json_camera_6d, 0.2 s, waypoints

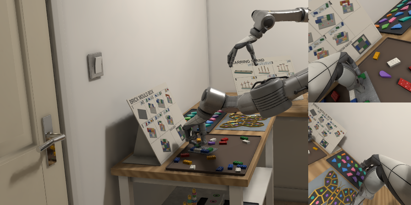R 442 -191 2016, 7 98 19, -97 2 24, 104, tips 9 -10 133, 25 112 135, 7 113 135, -11 113 131. L 179 177 1678, 16 97 21, 81 0 -59, 2, tips 17 -37 122, 19 -63 123, 7 -48 71, -11 -45 64. Camera 528, -6 -98 -19
{"right": {"position": [0.442, -0.191, 2.016], "rotation": [-0.234, 0.203, -0.951, -0.970, 0.019, 0.242], "gripper": 0.104, "thumb": [0.009, -0.010, 0.133], "index": [0.025, 0.112, 0.135], "middle": [0.007, 0.113, 0.135], "ring": [-0.011, 0.113, 0.131]}, "left": {"position": [0.179, 0.177, 1.678], "rotation": [0.569, -0.260, 0.780, 0.807, -0.004, -0.590], "gripper": 0.002, "thumb": [0.017, -0.037, 0.122], "index": [0.019, -0.063, 0.123], "middle": [0.007, -0.048, 0.071], "ring": [-0.011, -0.045, 0.064]}}

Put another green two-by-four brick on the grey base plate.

{"right": {"position": [0.441, -0.191, 2.015], "rotation": [-0.233, 0.204, -0.951, -0.970, 0.018, 0.241], "gripper": 0.104, "thumb": [0.009, -0.010, 0.133], "index": [0.025, 0.112, 0.135], "middle": [0.007, 0.113, 0.135], "ring": [-0.011, 0.113, 0.131]}, "left": {"position": [0.181, 0.179, 1.675], "rotation": [0.571, -0.256, 0.780, 0.811, 0.027, -0.585], "gripper": 0.000, "thumb": [0.017, -0.040, 0.121], "index": [0.019, -0.060, 0.122], "middle": [0.007, -0.048, 0.071], "ring": [-0.011, -0.045, 0.065]}}
